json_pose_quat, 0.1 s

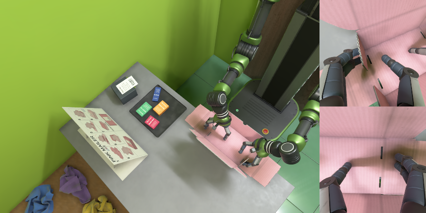R 606 -47 21, 32 1 -95, 13 -99 3, 100, tips 0 -59 145, 12 58 147, -12 58 147. L 626 145 56, 54 -29 -79, -48 -88 0, 45, tips 0 29 145, 12 -34 147, -12 -31 146. Base. Camera 1033 159 1304, -23 -38 -90, -71 70 -12
{"right": {"position": [0.606, -0.047, 0.021], "rotation": [0.007, 0.985, 0.067, 0.160], "gripper": 0.100, "thumb": [0.000, -0.059, 0.145], "index": [0.012, 0.058, 0.147], "middle": [-0.012, 0.058, 0.147]}, "left": {"position": [0.626, 0.145, 0.056], "rotation": [0.080, 0.917, -0.233, 0.314], "gripper": 0.045, "thumb": [0.000, 0.029, 0.145], "index": [0.012, -0.034, 0.147], "middle": [-0.012, -0.031, 0.146]}, "base": [0.000, 0.000, 0.000]}

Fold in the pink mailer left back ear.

{"right": {"position": [0.604, -0.047, 0.005], "rotation": [0.011, 0.985, 0.069, 0.157], "gripper": 0.103, "thumb": [0.000, -0.064, 0.145], "middle": [-0.012, 0.053, 0.148]}, "left": {"position": [0.623, 0.113, 0.052], "rotation": [0.077, 0.922, -0.211, 0.316], "gripper": 0.051, "thumb": [0.000, 0.033, 0.145], "index": [0.012, -0.035, 0.147], "middle": [-0.012, -0.033, 0.147]}}
